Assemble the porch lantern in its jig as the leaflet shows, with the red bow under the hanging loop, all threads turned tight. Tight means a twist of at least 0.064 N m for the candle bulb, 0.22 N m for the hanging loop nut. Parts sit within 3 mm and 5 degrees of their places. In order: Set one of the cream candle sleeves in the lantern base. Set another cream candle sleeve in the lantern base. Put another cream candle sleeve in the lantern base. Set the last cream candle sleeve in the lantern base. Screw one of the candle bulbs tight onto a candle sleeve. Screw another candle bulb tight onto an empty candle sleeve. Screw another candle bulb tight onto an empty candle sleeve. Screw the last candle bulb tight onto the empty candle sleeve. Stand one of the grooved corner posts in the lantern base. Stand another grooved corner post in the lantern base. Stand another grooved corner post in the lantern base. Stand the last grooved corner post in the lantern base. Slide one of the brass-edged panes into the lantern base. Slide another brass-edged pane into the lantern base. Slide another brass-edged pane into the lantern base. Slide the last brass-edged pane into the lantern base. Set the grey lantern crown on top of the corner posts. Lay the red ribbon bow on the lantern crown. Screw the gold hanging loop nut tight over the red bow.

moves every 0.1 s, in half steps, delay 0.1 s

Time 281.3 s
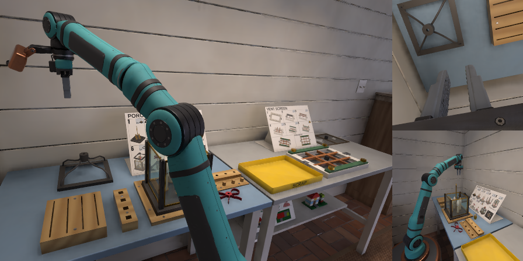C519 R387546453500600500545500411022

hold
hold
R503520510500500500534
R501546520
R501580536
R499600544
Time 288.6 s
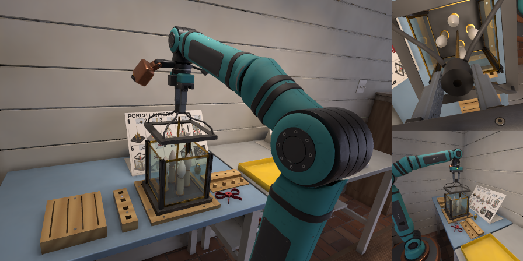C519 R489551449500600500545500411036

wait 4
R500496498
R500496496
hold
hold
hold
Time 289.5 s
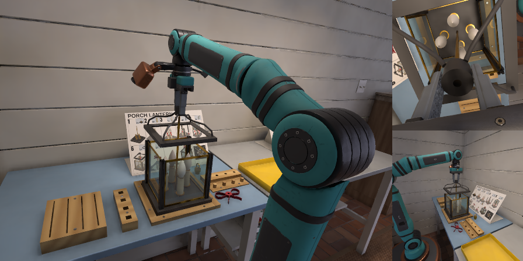C519 R489552449500600500545500411036

hold
R500504500
R500514500
R500528498
R502536498
R502544496
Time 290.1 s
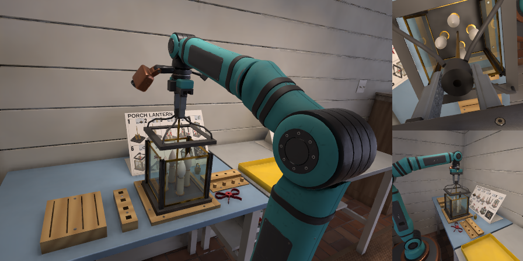C519 R489555449500600500545500411036

R502544498
R500538498
R500526498
R500520498
R502518498
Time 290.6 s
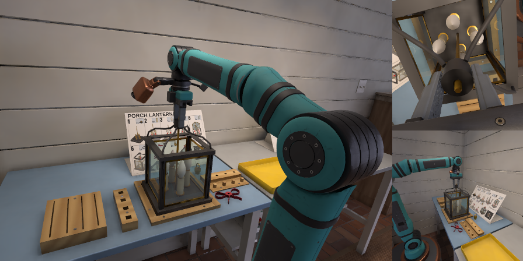C519 R489564449500600500545500411036

hold
R502502498502500500500
hold
hold
hold
R502500498502500500520
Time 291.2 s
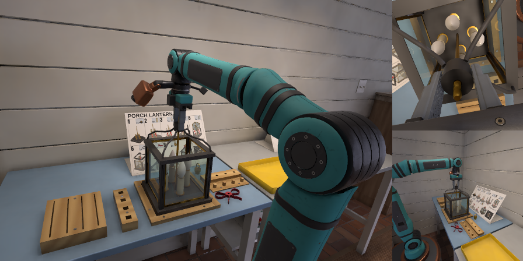C519 R489567449500600500545500411036

hold
hold
hold
R500484498
R500460498
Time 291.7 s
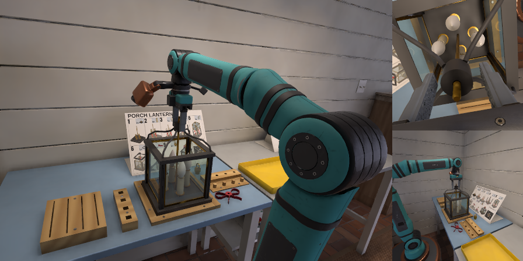C519 R489567449500600501545501411056

R514444503500510500506
R541446509500526500500
R571468515500548500500
R591494518500562500500
R602516521500572500500
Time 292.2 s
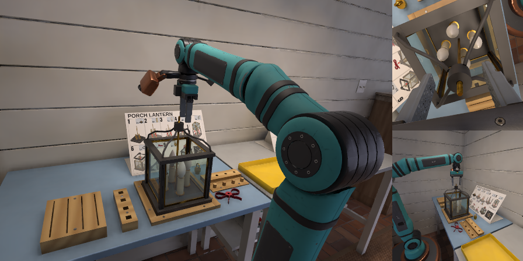C519 R496558451500600500528500404062

R606526523500574500500
R604534523500576498500
R598536521500576498500
R592542520500576498500
R586546520500576498500
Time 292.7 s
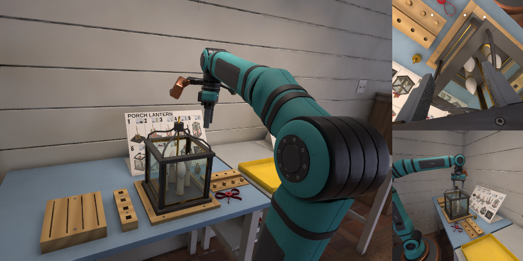C519 R518564456499600500472500404062

R579554518502576498500
R573558517502576498500
R567564515502574498500
R563566516500574500500
R559570516500574500500
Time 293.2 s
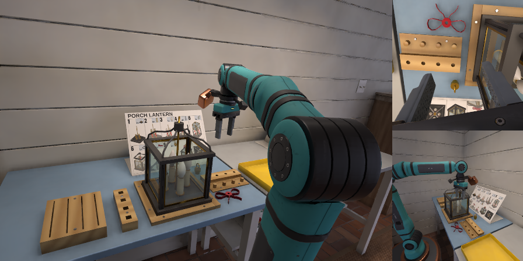C519 R535577460500600500424499435062

R557572514500576498500
R555572512502576498500
R549572511502576498500
R542572505502576498500
R532572500500574498500
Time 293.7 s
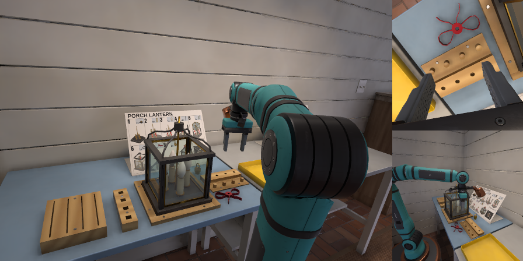C519 R546592463499600500401499487062

R524570494500574498500
R513570489500574500500
R505568482500576500500
R494568476500574500500
R486568471500574498500
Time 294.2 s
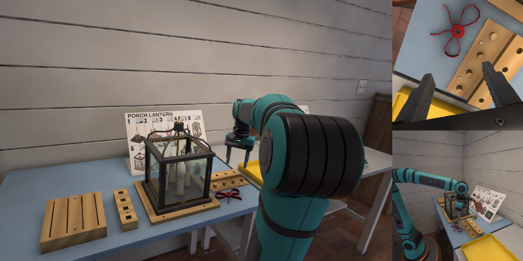C519 R550608462499600500410499543062

R482568469500574498500
R480568467500572498500
R482566469500568500500
R484564475500554500500
R491556485500534500500
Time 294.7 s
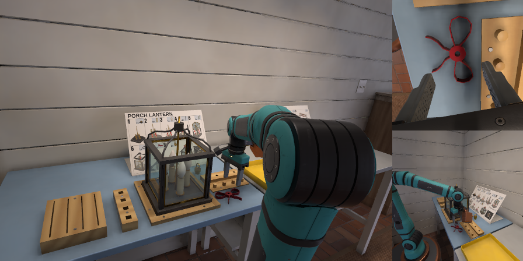C519 R546624455500600500445500584062

R495542492500516500500
hold
R500508498
hold
hold
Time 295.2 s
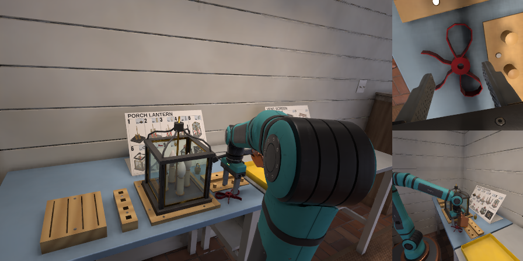C519 R545631454500600500455500589062

hold
R502516498
R502534498502498500500
R502544500
R502540500
R502524498
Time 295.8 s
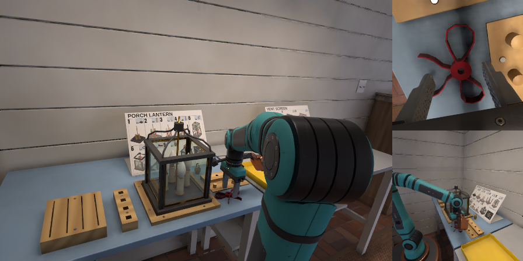C519 R545636454500600500454500589062

R500510498500500500471
R500500498
R500500498
hold
hold
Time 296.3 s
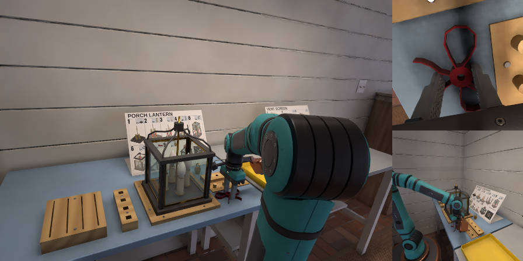C519 R546639454500600500454500589036

hold
R500496498500500500507
R502474500
R504444502
R513408509
R521386517
R523372520
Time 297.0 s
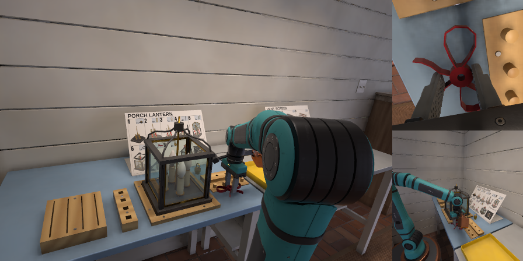C519 R547629455500600500454500589036

R515366519
R495366508
R472366498
R451370487
R441374482
